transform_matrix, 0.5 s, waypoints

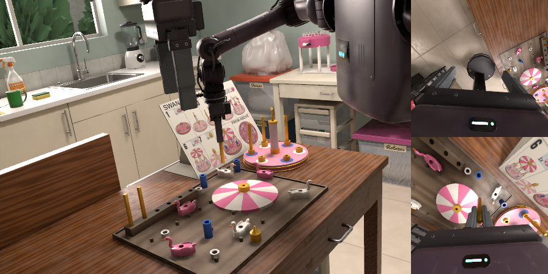R 359 -526 176, 0 0 -100, -4 -100 0, 11. L 444 159 478, 0 0 -100, 21 -98 0, 110. Base. Camera 423 702 586, -1 -95 -31, -99 6 -13
right matrix: 0.999 -0.035 0.001 0.359 -0.035 -0.999 0.004 -0.526 0.000 -0.004 -1.000 0.176; gripper: 0.011
left matrix: 0.978 0.208 -0.003 0.444 0.208 -0.978 0.003 0.159 -0.002 -0.004 -1.000 0.478; gripper: 0.110
base: 0.000 0.000 0.000

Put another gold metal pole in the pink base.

right matrix: 0.999 -0.044 -0.006 0.234 -0.044 -0.999 -0.006 -0.619 -0.006 0.007 -1.000 0.166; gripper: 0.000
